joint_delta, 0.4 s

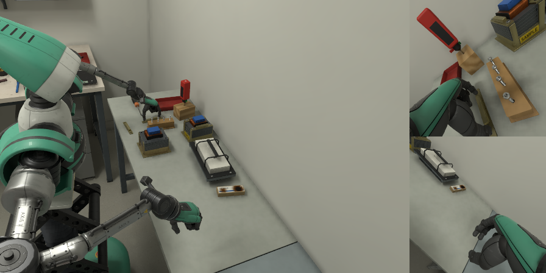R joints 83 98 -83 130 76 -50 20, 410 -317 191, 0 0 -100, 95 30 0, 30, tips 15 25 124, 24 69 126, 6 70 125, -10 40 66, -22 39 59. L joints 71 92 -99 89 71 -22 29, 427 574 27, 0 0 -100, -96 -27 0, 50, tips 15 -2 124, 15 -91 126, 6 -44 74, -10 -40 66, -22 -39 59. Torso joints 290. Base. Camera 244 -912 1005, 26 76 -59, 96 -26 8

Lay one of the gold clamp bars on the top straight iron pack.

R500499500500499499501501t500500500m500499500r500500500l500500500 L490488493488489515515501t500500500i500500500m500500501r500500500l500500500 B500500500
